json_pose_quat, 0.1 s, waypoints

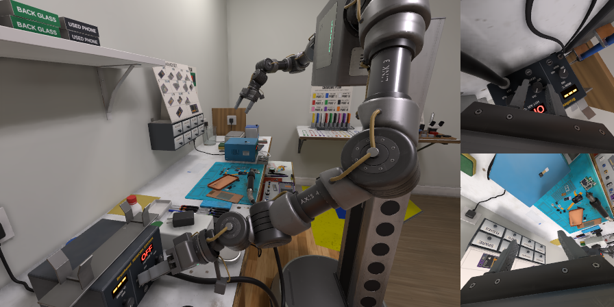R 466 -404 399, 48 30 -83, -74 64 -20, 80. L 569 518 139, 87 28 -41, 5 78 63, 34. Base. Camera 329 843 528, 16 -94 -30, -99 -16 -3
{"right": {"position": [0.466, -0.404, 0.399], "rotation": [0.294, -0.426, 0.855, 0.027], "gripper": 0.080}, "left": {"position": [0.569, 0.518, 0.139], "rotation": [0.464, 0.187, 0.820, 0.278], "gripper": 0.034}, "base": [0.000, 0.000, 0.000]}

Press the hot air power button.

{"right": {"position": [0.466, -0.405, 0.399], "rotation": [0.296, -0.425, 0.855, 0.029]}, "left": {"position": [0.563, 0.516, 0.141], "rotation": [0.465, 0.189, 0.820, 0.275]}}
